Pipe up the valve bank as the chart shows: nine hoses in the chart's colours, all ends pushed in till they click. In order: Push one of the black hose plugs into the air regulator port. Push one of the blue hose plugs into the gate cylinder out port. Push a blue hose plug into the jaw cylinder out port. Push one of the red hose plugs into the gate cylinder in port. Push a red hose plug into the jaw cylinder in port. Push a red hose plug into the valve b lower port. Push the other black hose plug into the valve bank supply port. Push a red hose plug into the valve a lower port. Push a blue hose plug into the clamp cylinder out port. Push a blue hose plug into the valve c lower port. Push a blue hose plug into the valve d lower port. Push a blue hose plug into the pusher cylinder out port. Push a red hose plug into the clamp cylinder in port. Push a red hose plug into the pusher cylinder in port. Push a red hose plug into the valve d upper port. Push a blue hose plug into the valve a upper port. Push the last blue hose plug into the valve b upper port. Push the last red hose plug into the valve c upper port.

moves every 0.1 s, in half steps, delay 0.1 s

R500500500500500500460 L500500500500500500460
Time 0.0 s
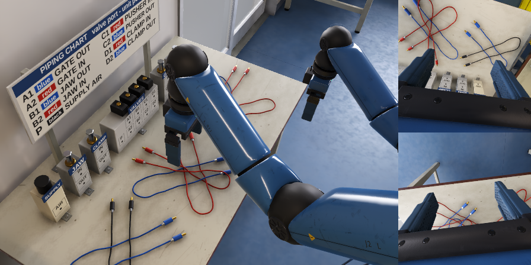C549 R591702452500600500456500410094e626658382 L500673390500600500456500410094e546638329

R495502491499490502460 L497500492501504503460
R487504479501476503460 L491502479503510508460
R477506462502456505500 L488508462505518509500
R466510447502436510460 L484510446507524509500
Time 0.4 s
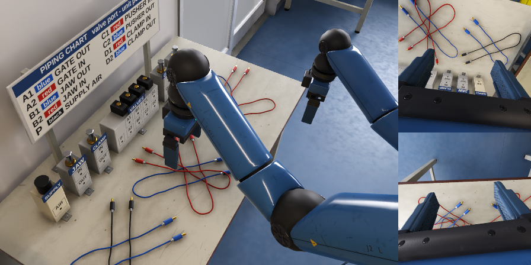C549 R589703449499600500468500405084e627658381 L498674387496600502451500413094e547639326

R460514436502426512460 L479512437505528509500
R457514432499422513471 L477514434504530506460
R459514433497420512500 L477514434505530504467
R458514435495420513500 L479514435503530503500
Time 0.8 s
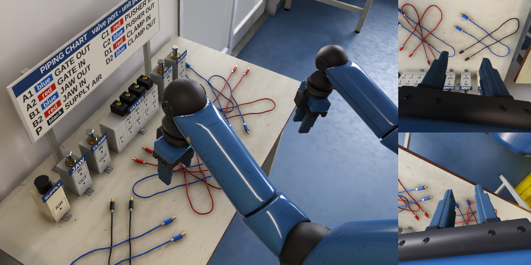C549 R580706435491600497525500403034e632658374 L494677373492599508433500426045e550646316

R459514433493420512500 L481514436503530503500
R459514431494422510500 L479514435505530504500
R460514429492422510500 L479512435507532505500
R462512430489420506500 L479512435507532505500
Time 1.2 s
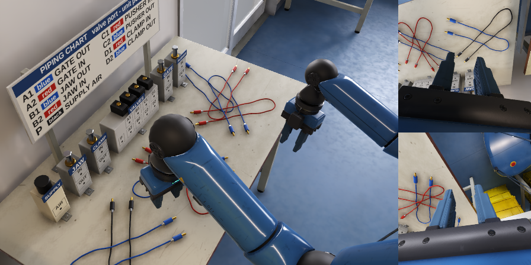C549 R571709420488598486577500436034e635658372 L489680358492599513417501444034e552651305

R464512431488420504500 L479512435507530505500
R463514433488420504500 L479514435507530505500
R464514435488422504500 L480514438507530503500
R468512437487426501500 L481512440507528503500
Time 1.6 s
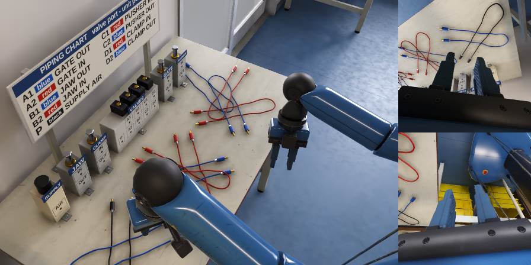C549 R563713404499596473600499493034e632658377 L485683343492597521406500465034e555654297

R474510448489438500500 L486510451507524503500
R482506464494456500500 L491506464506518502500
R491502481496476498500 L496504479502510501500
R497500492498490499500
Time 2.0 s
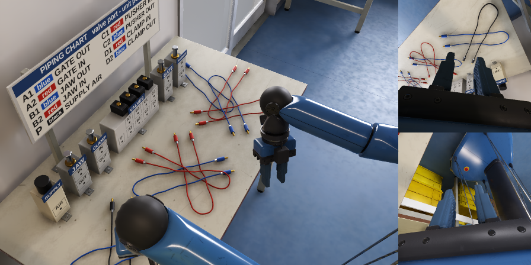C549 R558715394512594469594500535034e625658380 L482685334495596527402500481034e556655292

hold
hold
hold
B501499500
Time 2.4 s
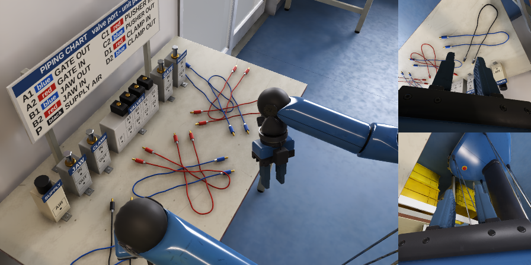C549 R558715394513594468593500537034e624658381 L482685333495596527402500482034e556655291

B505495499
B510489499
B514484498
B519480497
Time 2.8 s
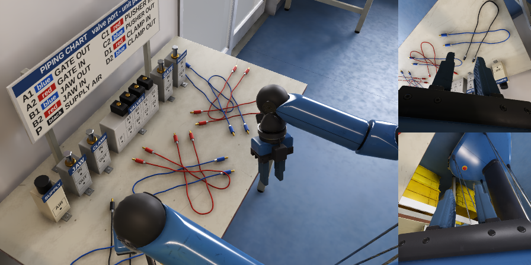C549 R557714397512594469593500536034e623658384 L481685337495596527402500482034e555655295

B523476497
L498500504 B526471497
B529468496
B532466495
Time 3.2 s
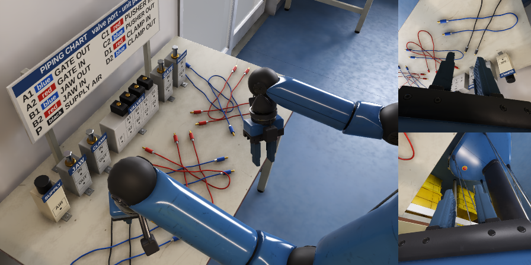C549 R553715414512594468594500535034e620658398 L476685354495596527401500483034e550655309

B534464495
B535462495
B536461495
B535461495
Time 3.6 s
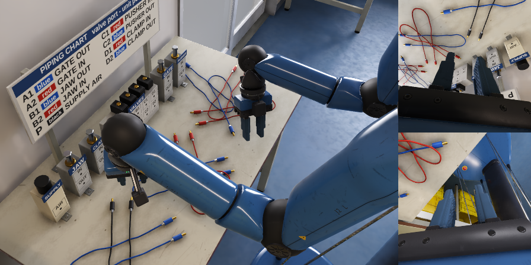C549 R548715436512594468594500534034e614658419 L470685378496596527401500485034e544655331

B535461496
B534463496
B532465495
B529468496
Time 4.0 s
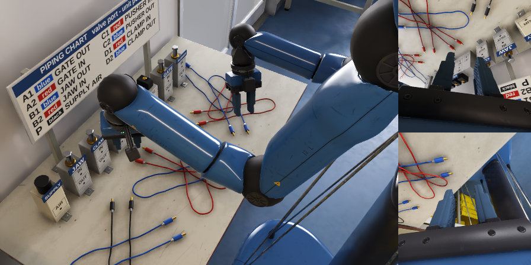C549 R543715460511594468595500533034e609658442 L465685403496596527401500486034e538654355

B527471497
B523476497
B519480497
B515484498
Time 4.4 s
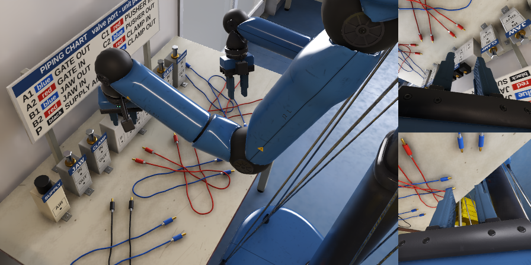C549 R540715477511594467595500532034e606658459 L461685421496596527401500487034e533654373

B511488498
B506494499
hold
hold
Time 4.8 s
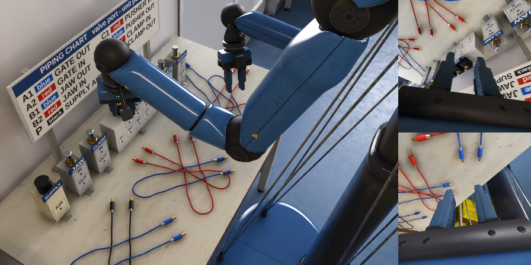C549 R539715483511594467595500531034e604658466 L460685427496596527401500487034e531654380

hold
R501506498e500506500 L501506498e500506500
R499520502e500518500 L499518502e500518500
R501532503e500532500 L500532504e500532500
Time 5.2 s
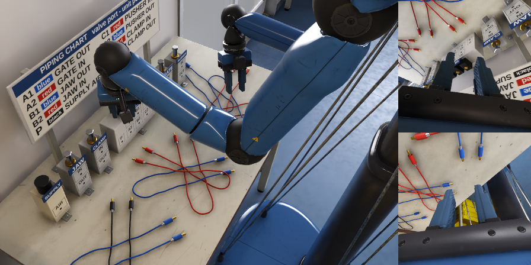C549 R539716482511594468595500531034e604659466 L460686426496596527401500487034e531655380

R499542502e500540500 L499544502e502540501
R500550500e500542500 L500550500e503542499
R501546498e500540500 L501546498e503542499
R501540498e500540500 L501540498e500540500
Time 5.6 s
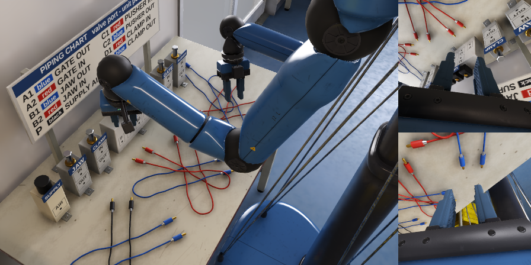C549 R539726482511594468595500531034e604667466 L460696427496596527401500487034e531663380

R500538500e500540500 L501538498e500540500
R499538502e500540500 L500538500e500540500
R499540502e500540500 L499540502e500540500
R500538500e500540500 L499538502e500540500
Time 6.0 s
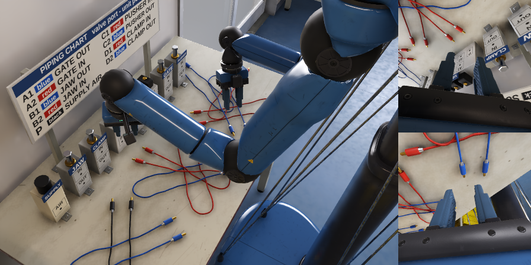C549 R539735482511594468595500531034e604676466 L460705426496596527401500487034e532672380

R500540500e500540500 L500540500e500540500
R501538498e500540500 L501538498e500540500
R500536500e500540500 L501536498e500540500
R500530500e500540500 L500530500e497540501
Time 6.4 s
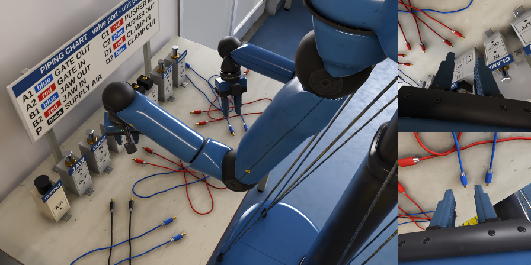C549 R539744482511594468595500531034e604685466 L460714426496596527401500487034e531681380

R500518500e500530500 L500518500e497530501
hold
hold
hold
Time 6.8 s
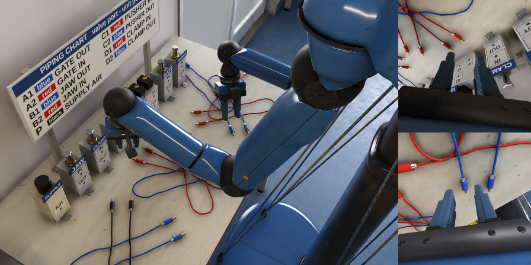C549 R539747482511594468595500531034e604691466 L459717426496596527401500487034e531687380

hold
hold
L495514487
L487530469503500499500
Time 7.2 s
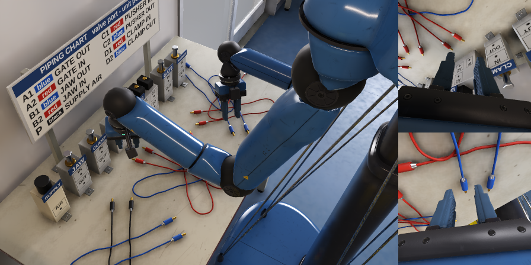C549 R539747482511594468595500531034e604691466 L459717426496596527401500487034e531687380

L478546448504500500500
L471558434506500500500
L470566427506500500500
L470568427506500502500
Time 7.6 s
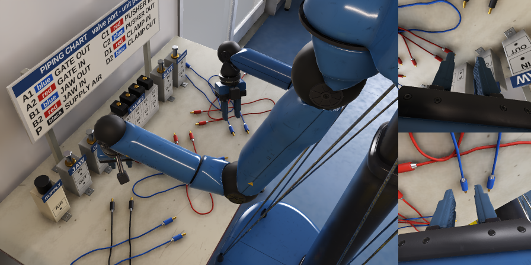C549 R539747482511594468595500531034e604691466 L454729414497595531401501488034e532688376

L471570429504500502500
L472566436502500501500
L479552452
L487536469
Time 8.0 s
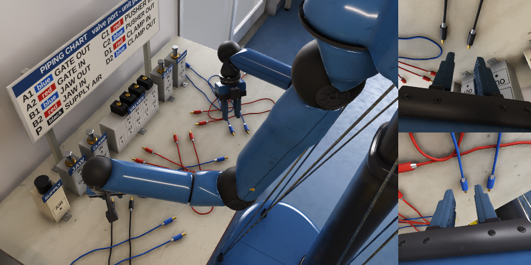C549 R539747482511594468595500531034e604691466 L448744399497594534401501488034e530687372

L495518485499500502500
L500504496
hold
hold
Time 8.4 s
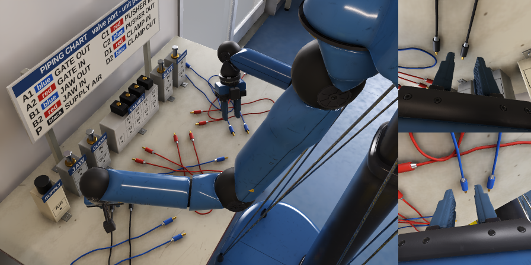C549 R539747482511594468595500531034e604691466 L447747396496594534401500488034e529687371

L500516504
L501534509
L501540509
L499538508
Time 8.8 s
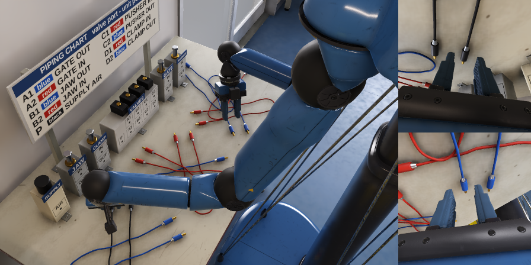C549 R539747482511594468595500531034e604691466 L447752397496594534401500488034e529687371

L500528506
L500518504
L499508502
L500502500
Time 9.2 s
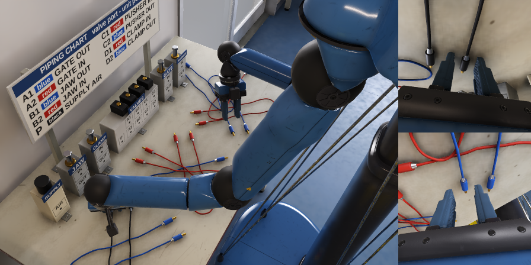C549 R539747482511594468595500531034e604691466 L447758398496594534401500488034e527687372

hold
L500500500500500500473
hold
hold
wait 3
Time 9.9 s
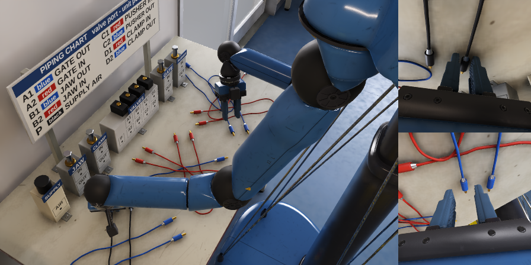C549 R539747482511594468595500531034e604691466 L447758398496594534401500488013e527686372

hold
hold
hold
hold
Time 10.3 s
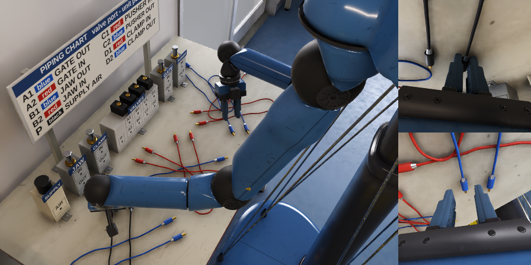C549 R539747482511594468595500531034e604691466 L447758398496594534401500488012e527686372

L500476500
L498450499500498500500
L488428493500484500500
R500498500500502500500 L475418483500468500500
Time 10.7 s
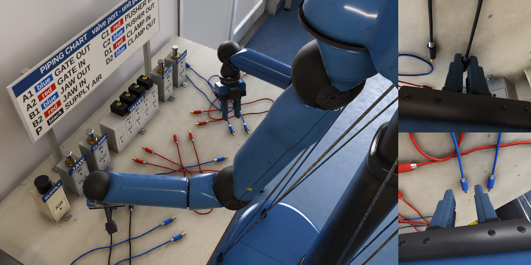C549 R539747482511594468595500531034e604691466 L447753398496594534401500487012e528687372

L457440473500446500500
R500498500500502500500 L443472465501428498500
R498500499 L436486461501422498500
R498500499500502500500 L436494462500424500500
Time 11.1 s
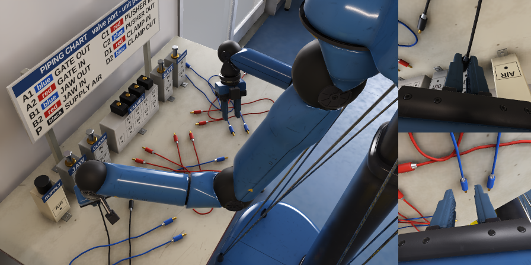C549 R539747482510594467595500530034e604691466 L438740393483594530413500450012e527687371

L437520474499436502500
R501500498500502500500 L443546487499450502500
L460552498499472502500
R500498500 L478542506
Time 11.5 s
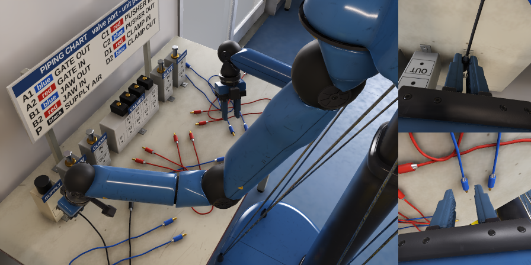C549 R539747482510594467596500528034e604691466 L423746387471594518450501414012e519683372

L491524505
hold
hold
hold
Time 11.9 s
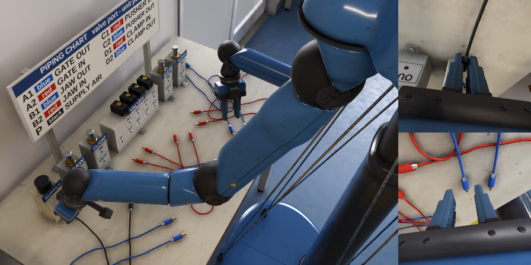C549 R538747482510594467596500528034e604691466 L421750387470594517451500413012e517683372

hold
hold
L499500502
hold
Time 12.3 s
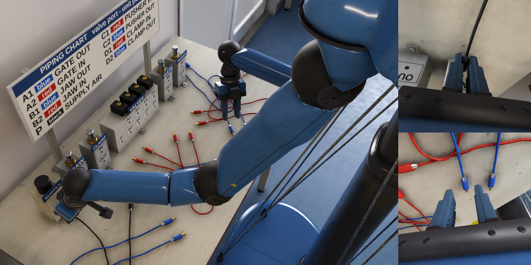C549 R539747482510594467596500528034e604691466 L421750387470594517451500413012e517683372

hold
hold
R502508496502500501500 L494496504
R502518494504500502500 L487496505
R503522493506502502500 L484496508
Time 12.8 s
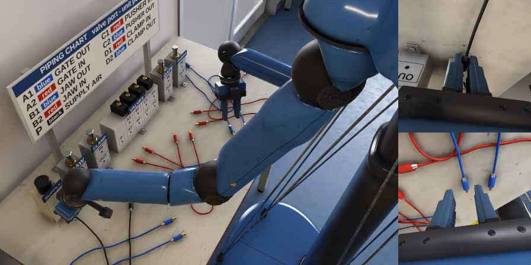C549 R539748482510594468596500528034e605691465 L420750388470594517451500413012e517682372

R504524491506502502500 L483498510
R504526491504500502500 L479496513
R502526494504500502500 L475496513503500503500
R502524496 L474496515504500506500
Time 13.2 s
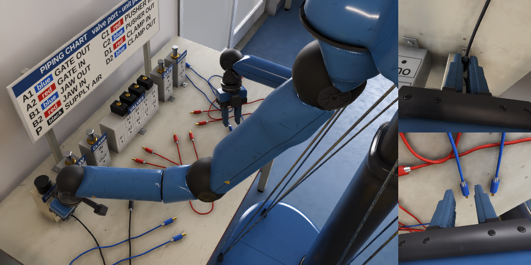C549 R540754479508596472596500528034e608691464 L417750389471594517451500413012e512680373

R500522496 L470494516
R496518498
R498512499 L478492510
R497506501 L487494505502500505500
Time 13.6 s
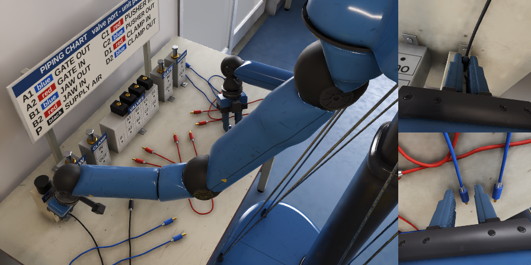C549 R540758479508596472596500528034e608691464 L416750390472594517451501413012e510679373

L496496500500500504500
L497496501
R499500502500500500473
hold
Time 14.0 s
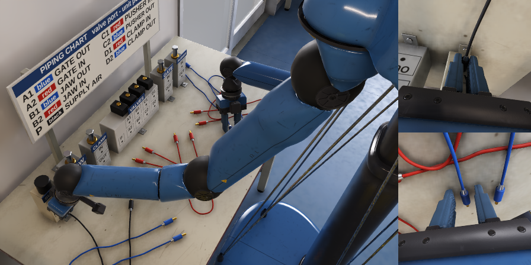C549 R539758479508596472596500528034e608691464 L416750390471594517451500413012e512680373

hold
hold
hold
hold
